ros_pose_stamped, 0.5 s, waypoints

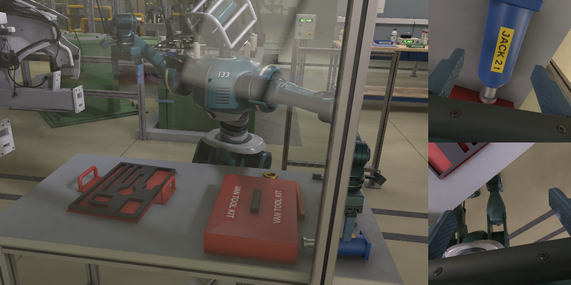R 349 -227 343, 0 0 -100, 0 -100 0, 110. L 447 652 84, -1 0 -100, 84 54 -1, 80. Base. Camera 1338 846 641, -77 -52 -36, -57 82 2
right_pose: {position: {x: 0.3493, y: -0.2268, z: 0.3426}, orientation: {x: -1.000, y: 0.000, z: 0.000, w: 0.000}}
right_gripper: {position: 0.1100}
left_pose: {position: {x: 0.4466, y: 0.6525, z: 0.0841}, orientation: {x: -0.481, y: -0.877, z: 0.001, w: 0.003}}
left_gripper: {position: 0.0800}
base: {forward: 0.0000, left: 0.0000, turn_left: 0.000}

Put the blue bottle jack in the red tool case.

right_pose: {position: {x: 0.3494, y: -0.2264, z: 0.3427}, orientation: {x: -1.000, y: 0.000, z: 0.000, w: 0.000}}
left_pose: {position: {x: 0.4464, y: 0.6525, z: 0.0263}, orientation: {x: -0.481, y: -0.877, z: 0.001, w: 0.003}}
base: {forward: 0.0001, left: 0.0001, turn_left: 0.000}
